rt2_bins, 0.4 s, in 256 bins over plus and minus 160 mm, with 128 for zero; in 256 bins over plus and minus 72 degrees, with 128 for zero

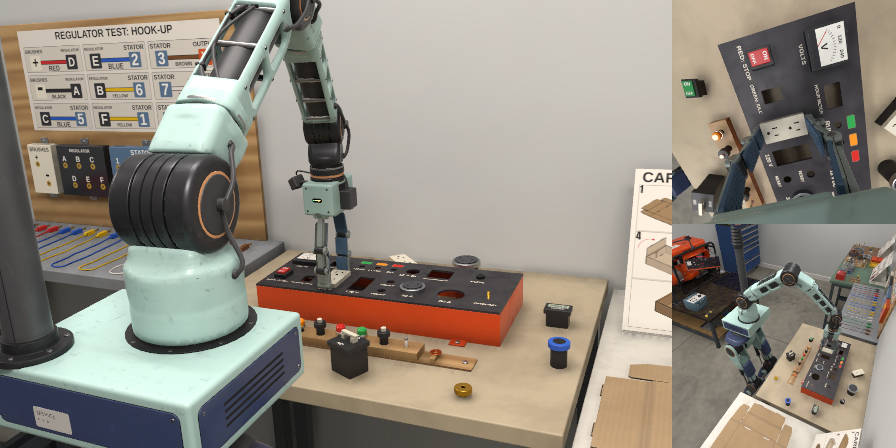R 581 92 84, 0 0 -100, 100 0 0, 71. Base. Camera -578 -494 560, 86 43 -28, 43 -90 -6

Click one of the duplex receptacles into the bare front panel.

0 130 129 135 128 128 128 145 128 128 128
